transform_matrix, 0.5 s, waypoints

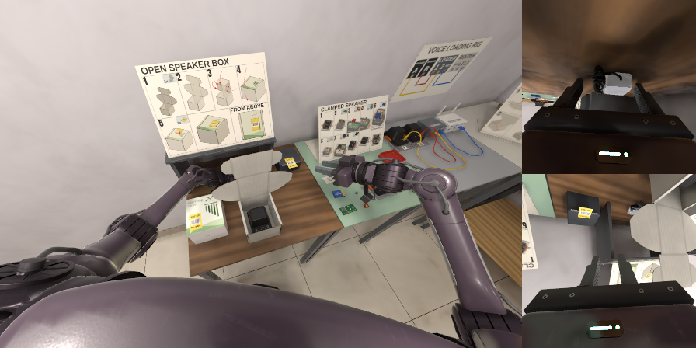R 558 -135 276, 53 66 -53, -78 62 0, 30. L 634 189 20, 53 -51 -68, 70 71 0, 85. Base. Head 10 52. Camera 131 12 745, 60 10 -79, 17 -99 0
right matrix: -0.331 -0.783 0.526 0.558 -0.420 0.622 0.661 -0.135 -0.845 -0.002 -0.535 0.276; gripper: 0.030
left matrix: -0.483 0.699 0.527 0.634 0.475 0.715 -0.514 0.189 -0.736 0.002 -0.677 0.020; gripper: 0.085
base: 0.000 0.000 0.000
head: 0.166 0.907

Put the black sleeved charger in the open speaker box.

right matrix: -0.331 -0.783 0.526 0.557 -0.419 0.622 0.661 -0.135 -0.845 -0.001 -0.534 0.276
left matrix: -0.483 0.699 0.527 0.634 0.475 0.715 -0.513 0.189 -0.735 0.003 -0.678 0.020; gripper: 0.047
